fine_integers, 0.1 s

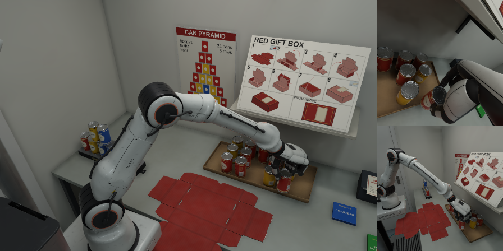R 589 -462 131, 0 0 -100, 70 -72 0, 27, tips 22 34 176, 22 101 178, 9 64 89, -15 61 80, -31 59 72. Base. Camera -332 -517 1011, 72 38 -58, 42 -90 -6
58915,-46224,13142,29056,11831,-31,2718,2201,3390,17632,2192,10112,17786,904,6363,8929,-1452,6063,7965,-3104,5906,7238,0,0,0

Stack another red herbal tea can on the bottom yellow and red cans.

56851,-44732,13426,29045,12142,-54,1224,2403,6291,16832,2493,7214,16986,906,6336,8917,-1450,6048,7966,-3023,5864,7279,4,2,1
